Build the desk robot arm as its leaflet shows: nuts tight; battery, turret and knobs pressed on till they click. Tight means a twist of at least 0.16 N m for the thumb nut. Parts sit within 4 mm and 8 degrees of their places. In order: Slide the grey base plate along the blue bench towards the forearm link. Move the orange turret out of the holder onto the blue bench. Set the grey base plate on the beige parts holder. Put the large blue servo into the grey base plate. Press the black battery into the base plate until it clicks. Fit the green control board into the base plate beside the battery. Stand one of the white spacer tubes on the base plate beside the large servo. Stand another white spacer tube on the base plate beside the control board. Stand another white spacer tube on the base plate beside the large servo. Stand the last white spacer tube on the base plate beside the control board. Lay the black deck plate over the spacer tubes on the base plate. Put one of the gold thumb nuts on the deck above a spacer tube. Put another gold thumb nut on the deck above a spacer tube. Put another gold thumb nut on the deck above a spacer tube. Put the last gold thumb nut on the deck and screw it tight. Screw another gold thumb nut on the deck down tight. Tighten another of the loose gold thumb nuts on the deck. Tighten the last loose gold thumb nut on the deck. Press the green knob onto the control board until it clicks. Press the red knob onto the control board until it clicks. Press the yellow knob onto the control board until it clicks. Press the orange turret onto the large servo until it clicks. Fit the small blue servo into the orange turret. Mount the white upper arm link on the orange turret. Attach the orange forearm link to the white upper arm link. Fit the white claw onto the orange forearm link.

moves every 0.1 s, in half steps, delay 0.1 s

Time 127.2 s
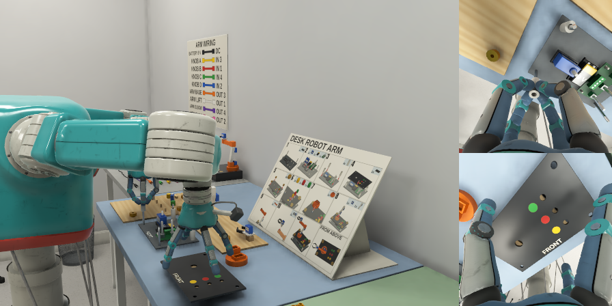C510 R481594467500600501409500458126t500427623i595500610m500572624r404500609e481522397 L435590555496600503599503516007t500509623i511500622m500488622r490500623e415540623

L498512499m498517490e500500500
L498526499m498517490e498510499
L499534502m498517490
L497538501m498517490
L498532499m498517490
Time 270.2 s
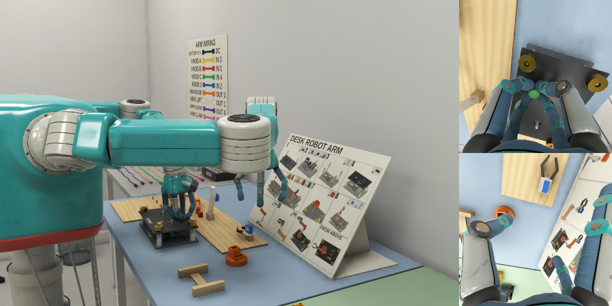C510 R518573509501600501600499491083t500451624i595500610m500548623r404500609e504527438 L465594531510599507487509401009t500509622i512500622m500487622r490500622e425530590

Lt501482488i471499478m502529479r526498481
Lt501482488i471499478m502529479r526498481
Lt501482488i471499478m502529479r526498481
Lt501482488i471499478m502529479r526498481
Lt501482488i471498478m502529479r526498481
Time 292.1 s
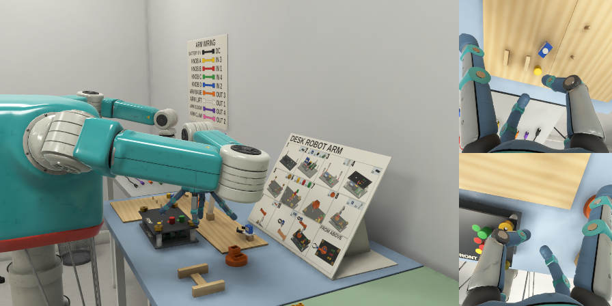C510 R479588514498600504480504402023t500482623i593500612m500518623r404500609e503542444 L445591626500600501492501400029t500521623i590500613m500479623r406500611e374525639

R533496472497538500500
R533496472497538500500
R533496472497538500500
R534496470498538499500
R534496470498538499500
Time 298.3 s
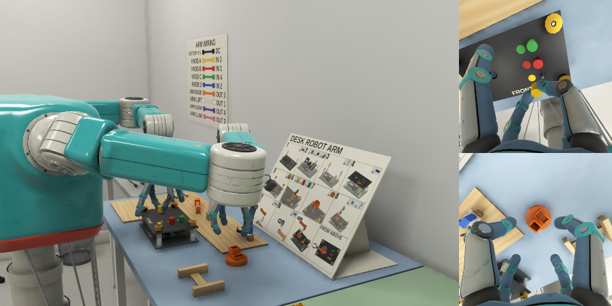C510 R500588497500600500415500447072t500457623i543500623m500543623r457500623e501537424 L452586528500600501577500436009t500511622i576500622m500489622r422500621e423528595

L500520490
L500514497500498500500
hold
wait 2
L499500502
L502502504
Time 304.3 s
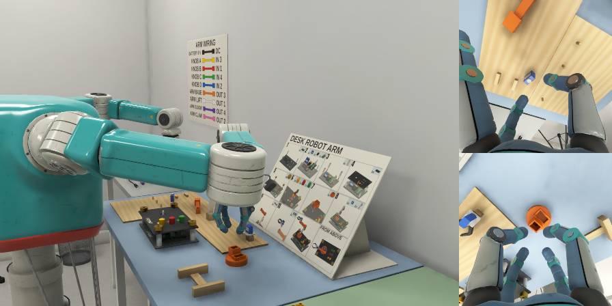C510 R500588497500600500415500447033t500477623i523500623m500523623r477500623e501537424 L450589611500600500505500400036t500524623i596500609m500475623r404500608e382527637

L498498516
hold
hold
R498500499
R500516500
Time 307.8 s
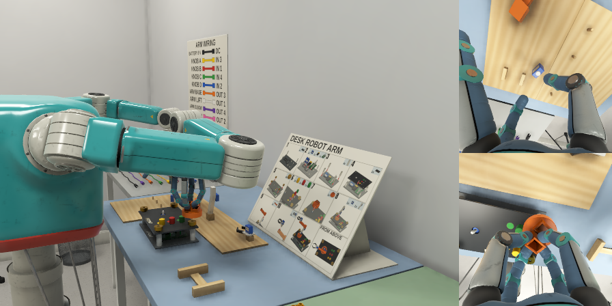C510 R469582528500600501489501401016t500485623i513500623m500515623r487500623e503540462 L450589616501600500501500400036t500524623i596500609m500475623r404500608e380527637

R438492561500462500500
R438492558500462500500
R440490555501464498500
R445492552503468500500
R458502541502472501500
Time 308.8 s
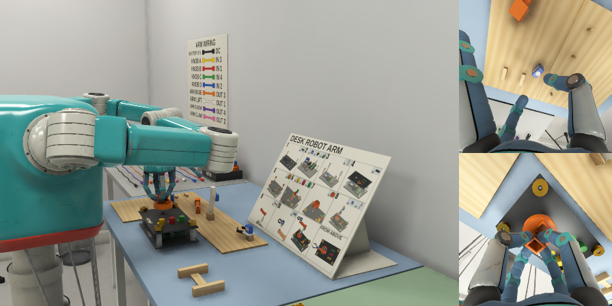C510 R448585550500600501538501408016t500485623i513500623m500515623r487500623e491540492 L450589616501600500501500400036t500524623i596500609m500475623r404500608e380527637

R498498499500500500500
hold
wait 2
R497500498
R498502496500498497500
R498504496
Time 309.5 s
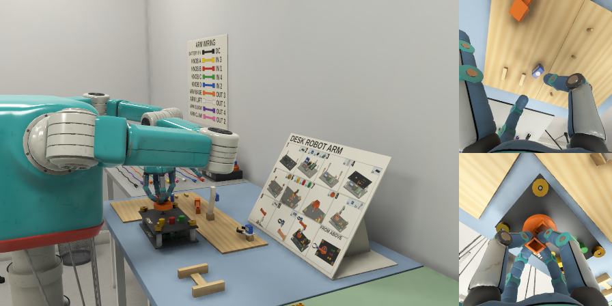C510 R448585550500600501539501408016t500485623i513500623m500515623r487500623e491540491 L450589616501600500501500400036t500524623i596500609m500475623r404500608e380527637

R497504498
R497504498501500498500
R498504499
R498506499
R498508499
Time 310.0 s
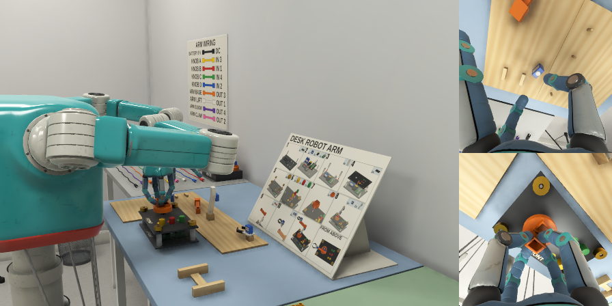C510 R447587549502600502539501408016t500485623i513500623m500515623r487500623e491541492 L450589616501600500501500400036t500524623i596500609m500475623r404500608e380527637

R498510499
R500508500
R500504500
R498502499
Ri467501473r533501473
hold
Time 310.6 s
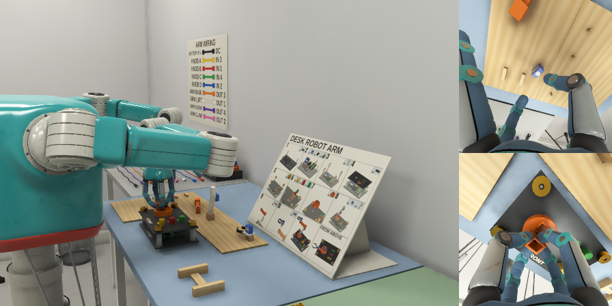C510 R447590549502600502539501408016t500485623i513500623m500515623r487500623e491542491 L450589616501600500501500400036t500524623i596500609m500475623r404500608e380527637

hold
R498498499i467501473r533501474
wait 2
Ri467501473r533501474
Rt500521487i470501478m500469478r529501479
Rt500509495i486501493m500486493r514501493
Rt500499500i501500500m500501500r499500500
Rt500498500i502500500m500502500r498500500
Rt500497500i503500500m500503500r497500500
Rt500497500i503500500m500503500r497500500
Rt500497500i503500500m500503500r497500500
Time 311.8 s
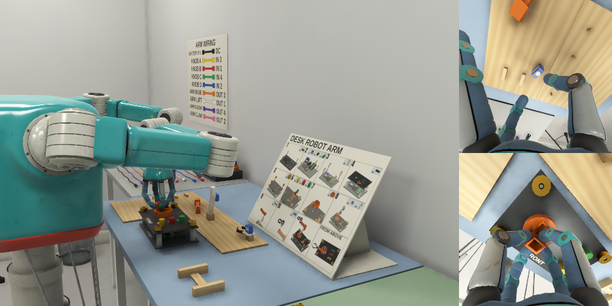C510 R447590549502600501539501408022t500482623i516500623m500518623r484500623e491542491 L450589616501600500501500400036t500524623i596500609m500475623r404500608e380527637

Rt500499500i504500500m500502500r496500500
Rt500499500
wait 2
Ri501500500r499500500
Rm500501500
hold
R498496499t500499500i501500500r499500500
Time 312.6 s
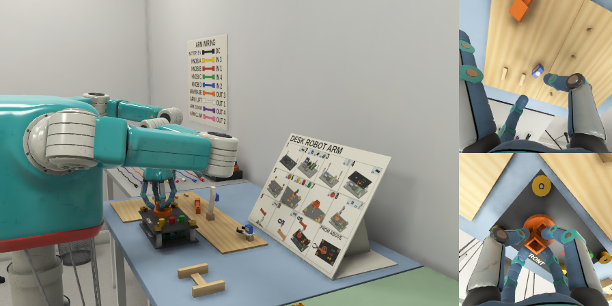C510 R447590549502600501539501408027t500480623i520500623m500520623r480500623e491542491 L450589616501600500501500400036t500524623i596500609m500475623r404500608e380527637

R498486499
R500472500
R507462498
R520460493
R546464484502498501500
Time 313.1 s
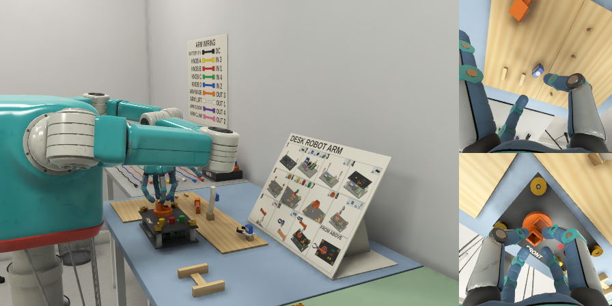C510 R449584549502600502539501408028t500479623i521500623m500521623r479500623e491539491 L450589616501600500501500400036t500524623i596500609m500475623r404500608e380527637

R571470477
R586474471500498503500
R590476472500498503500 L498498499
R590476472 L500512497
R591476470502498501500 L499530494
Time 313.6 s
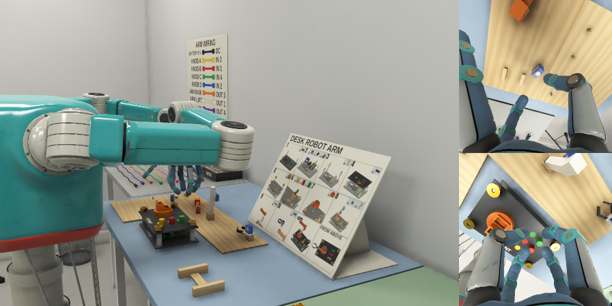C510 R470577543500600503541502409028t500479623i521500623m500521623r479500623e499535478 L450589616501600500501500400036t500524623i596500609m500475623r404500608e380527637

R593474471502498501500 L499546494
R590474472 L498552496t500499500m500502500
R584476472502498501500 L497544498t500496500m500505500
R578478475 L498528499500500500500
R565480478 L498512499t500496500m500505500
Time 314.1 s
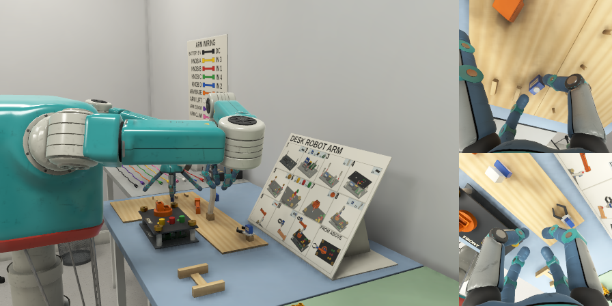C510 R494571535498600504543504410028t500479623i521500623m500521623r479500623e504531463 L450601615500600500501500400031t500522623i596500609m500478623r404500608e381533637

R552484483500500500500 L498502499t500496500m500505500
R535488486 Lt500496500m500505500
R523490489500500500500 Lt500496501m500505500
R511494495 Lt500496501m500505500
R503496500 Lt500497498m500507497
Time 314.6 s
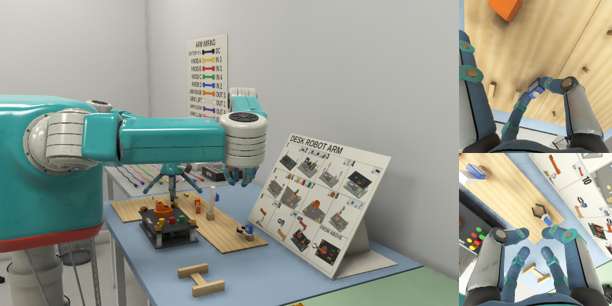C510 R506568532498600504543505410028t500479623i521500623m500521623r479500623e504528458 L450603615500600500501500400021t500517623i596500609m500483624r404500608e382534636

Lt500491494i497500502m500515491r504500504
Lt500486491i495500504m500522486r505500504
Lt500485491i495500504r505500504
L498484499t500485492i495500504r505500504
L500470497500498500500i495500504r505500504
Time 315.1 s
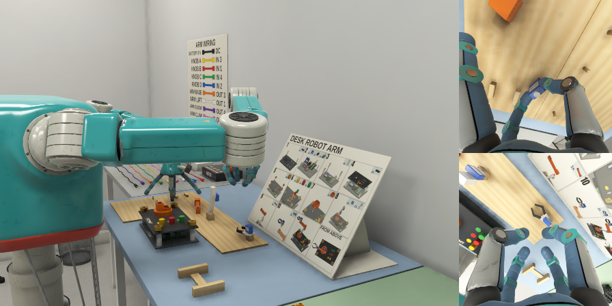C510 R506568532498600504543504410028t500479623i521500623m500521623r479500623e504528458 L450603615500600500501500400017t500516622i591500612m500486622r409500613e382534636

L500462476500494500500i494500504r506500504
L502464447502488501500i494500504m500520489r506500504
L503466418502486501500i494500504r506500504
L505468402500484500500i494500503r506500503
L504470396500484500500i494500503r505500503
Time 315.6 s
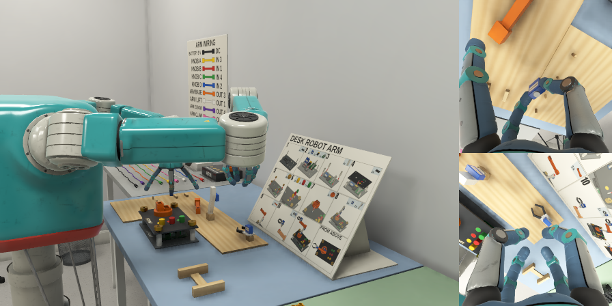C510 R506568532498600504543504410028t500479623i521500623m500521623r479500623e504528459 L450594602500600501510501400017t500516622i584500618m500485622r416500618e385530635

L505470395500484500500
L505472395500484500500i495500502r504500502
L505472395500484500500
L505470398500484500500
L504470399500484500500
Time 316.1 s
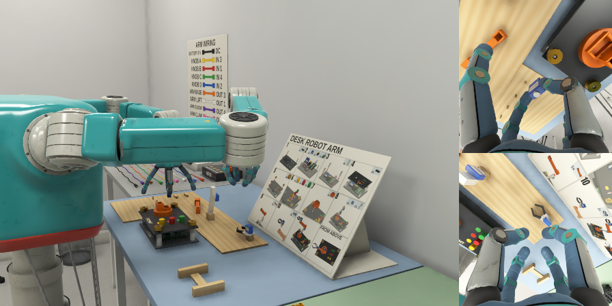C510 R506568532498600504543504410028t500479623i521500623m500521623r479500623e504528459 L452587573500600501525501403017t500516622i576500621m500485622r423500621e400529626

L504472406500484500500r502500501
L503476418498486499500
L502490440498490499500
L502504460500492500500
L501512478500494500500
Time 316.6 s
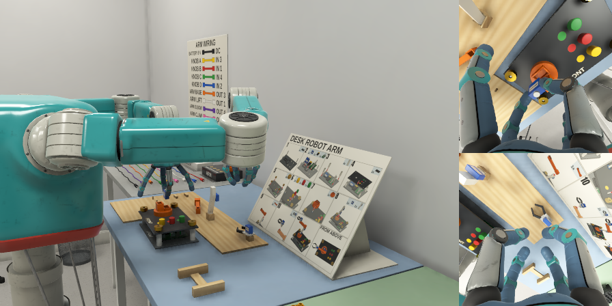C510 R506568532498600504543504410028t500479623i521500623m500521623r479500623e504528459 L453582552500600501536501407017t500516622i576500621m500485622r424500622e413527613

L499516492
L498512499
hold
L498498499501500498500
hold
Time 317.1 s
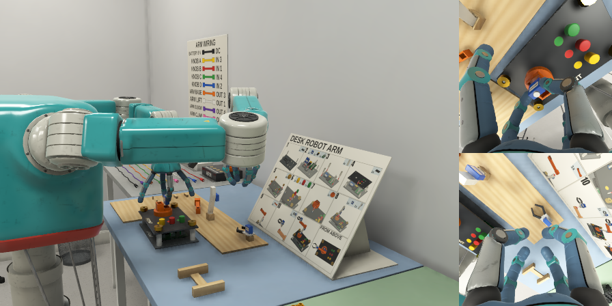C510 R506568532498600504543504410028t500479623i521500623m500521623r479500623e504528459 L453585550500600501538501408017t500516622i576500621m500485622r424500622e414528611

hold
hold
L497500500
L498504503500502503500
L498506503
L497506500
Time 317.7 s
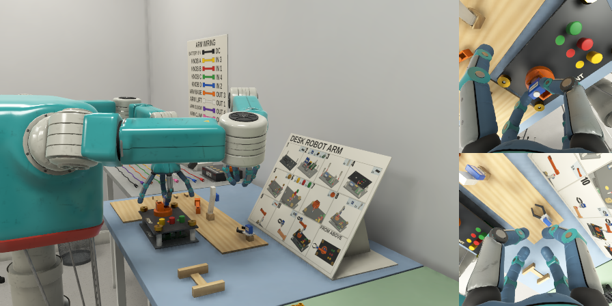C510 R506568532498600504543504410028t500479623i521500623m500521623r479500623e504528459 L453586551499600501538502407017t500516622i576500621m500485622r424500622e414529611

L498506499
L498504499
L498506499
L498508499
L498508499
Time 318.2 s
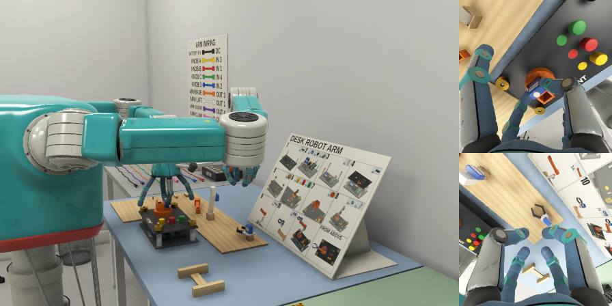C510 R506568532498600504543504410028t500479623i521500623m500521623r479500623e504528459 L453588551499600501537502407017t500516622i576500621m500485622r424500622e414530611

L500504500
L500502500
hold
hold
hold
hold
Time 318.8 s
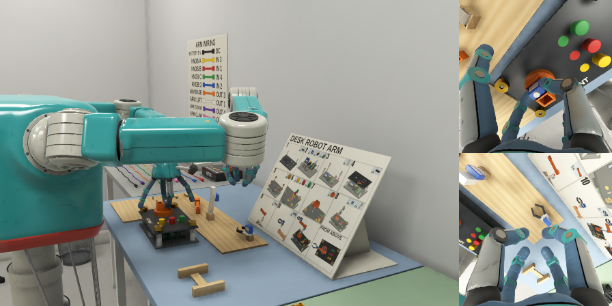C510 R506568532498600504543504410028t500479623i521500623m500521623r479500623e504528459 L453590551499600501537501407017t500516622i576500621m500485622r424500622e414531611

hold
hold
hold
hold
hold
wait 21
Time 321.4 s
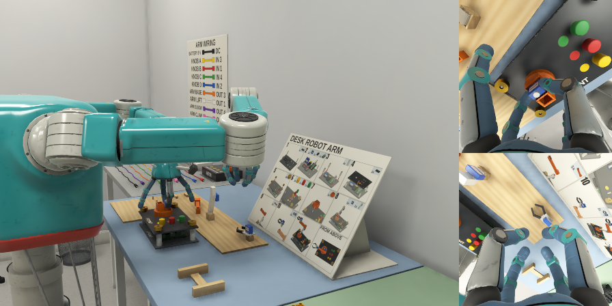C510 R506568532498600504543504410028t500479623i521500623m500521623r479500623e504528459 L453590551499600501537501407017t500516622i576500621m500485622r424500622e414531611

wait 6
Lt500491495m500512494
Lt500498499m500502499
Lt500501500m500499500
Lt500503500m500498500
Lt500504500m500497500
hold
Li504500498m500497500r496500498
Li510500495m500497500r488500493
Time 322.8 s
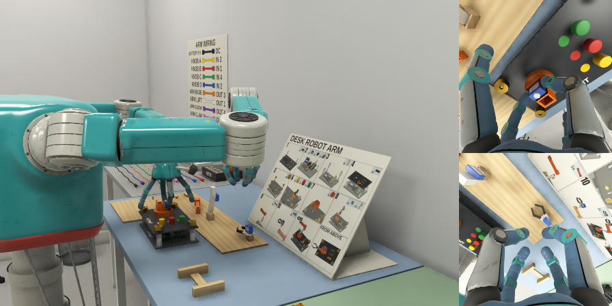C510 R506568532498600504543504410028t500479623i521500623m500521623r479500623e504528459 L453590551499600501538502407025t500520622i576500621m500482623r424500622e414531611

Lt500501501i515500491r486500491
Li514500492r486500491
Li509500494r490500493
Li507500495r493500495
L498490499i504500496r496500496
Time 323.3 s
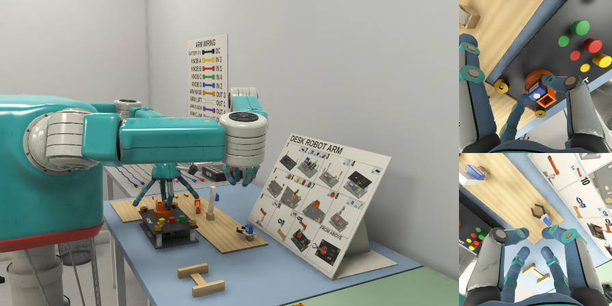C510 R506568532498600504543504410028t500479623i521500623m500521623r479500623e504528459 L453590551499600501538502407029t500522623i592500612m500479623r408500612e414531611

L498474499
L497462500500494500500i501500499r499500499
L498462503500480500500
L500468510500468500500i502500498r498500498
L502476524500464500500i503500497r497500497
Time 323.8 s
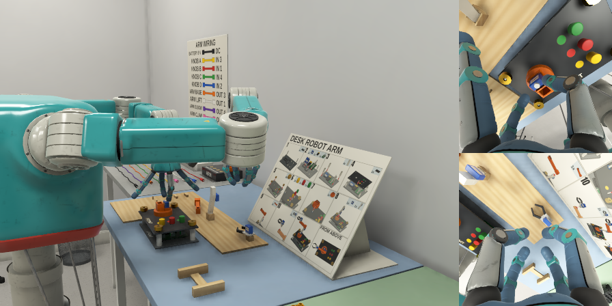C510 R506568532498600504543504410028t500479623i521500623m500521623r479500623e504528459 L453584551499600501544501410029t500522623i593500611m500479623r406500611e414528612

L504484535501462498500i503500497
L503490540501462498500r498500498
L503492540500464500500
L503492540500464500500
L503492540501464498500r498500498
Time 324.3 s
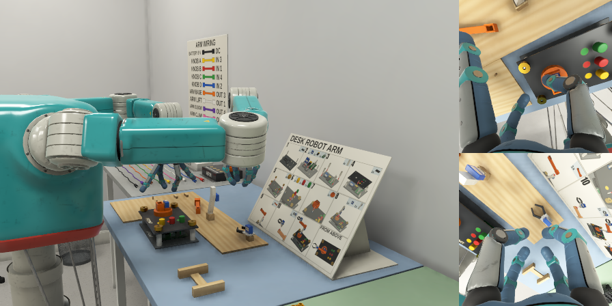C510 R506568532498600504543504410028t500479623i521500623m500521623r479500623e504528459 L454580560499600501572501431029t500522623i593500611m500479623r407500611e410525617

L503492540501462498500
L502492541500462500500r498500498
L503494540500464500500r496500496
L505492541501464498500
L505492541501464498500
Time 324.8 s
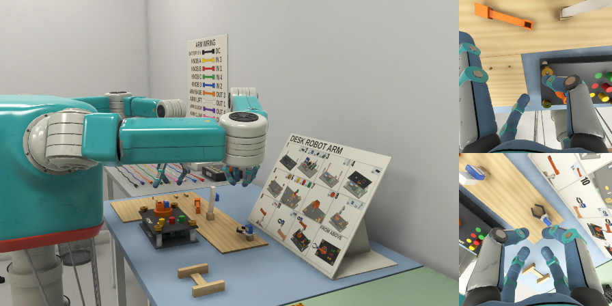C510 R506568532498600504543504410028t500479623i521500623m500521623r479500623e504528459 L456579572499600501591501460029t500522623i593500611m500479623r408500612e404525622

L503492540500462500500
L503492540500462500500
L503492540501464498500
L503492540501464498500e483488513
L503492540500464500500
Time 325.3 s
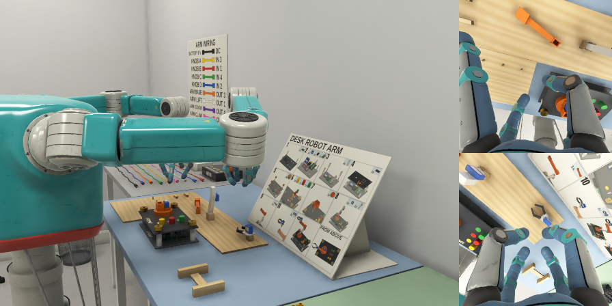C510 R506568532498600504543504410028t500479623i521500623m500521623r479500623e504528459 L457577583500600501600500494029t500522623i593500611m500479623r408500612e399524626

L503490540500464500500
R495498504 L503492540500462500500
R486498519 L505492541501462498500
R473496540 L505492541501464498500
R457496563 L503492540500464500500
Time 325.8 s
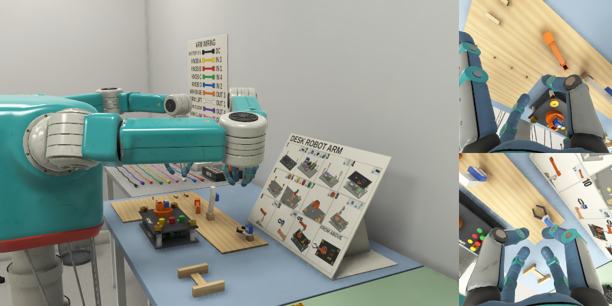C510 R505569534498600504543504410028t500479623i521500623m500521623r479500623e504529460 L459576594500600501596500529029t500522623i593500611m500479623r408500612e395522629

R447498576 L502492541500464500500
R446498582 L503492540501464498500
R449498574 L503492540501462498500
R455496561 L503492540500462500500
R467496548 L503492537500466500500
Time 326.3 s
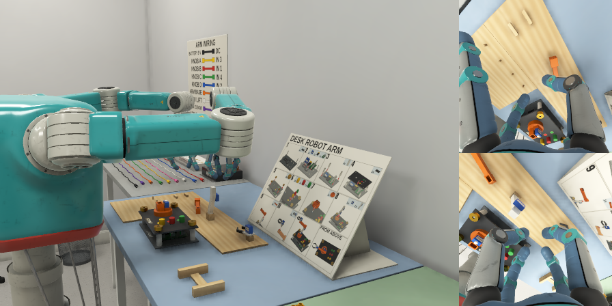C510 R492569553498600503543504410028t500479623i521500623m500521623r479500623e499528480 L460574605500600501580499560029t500522623i593500611m500479623r408500612e392521631

R478498531 L502492528500474500500
R487498518 L501494518501482498500
R492496507 L501496508501490498500
hold
hold
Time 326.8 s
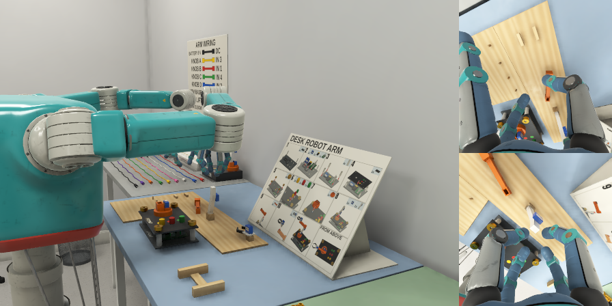C510 R486568561498600504543504410028t500479623i521500623m500521623r479500623e495527488 L461573612500600501565499576029t500522623i593500611m500479623r408500612e391520632

R498498499
Lt500502501i503500498m500498501r496500497
Lt500512504i498500502m500488504r501500501
Lt500527505i490500507m500470505r510500506
Lt500542501i481500512m500457501r518500511
Lt500540496i481500510m500460496r518500510
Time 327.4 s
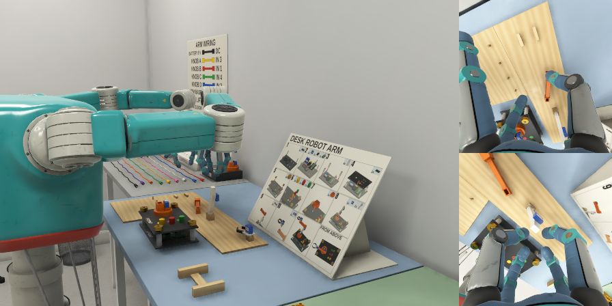C510 R486568561498600504543504410028t500479623i521500623m500521623r479500623e495527488 L461573612500600501565499576052t500533627i592500612m500468627r409500613e391521632

Lm500473495r512500506
Lt500512496i494500503
hold
hold
R497514500
